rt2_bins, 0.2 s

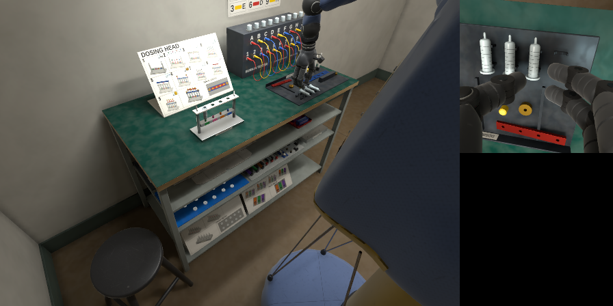R 627 -500 881, -1 -13 -99, 4 99 -13, 24, tips 0 -24 177, 15 23 178, -15 22 178. Base. Camera 26 554 1474, 54 -49 -68, -67 -74 -1

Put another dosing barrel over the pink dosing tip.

0 128 125 122 129 129 125 215 128 128 128 128 128 128 128 128 128 128 128 128
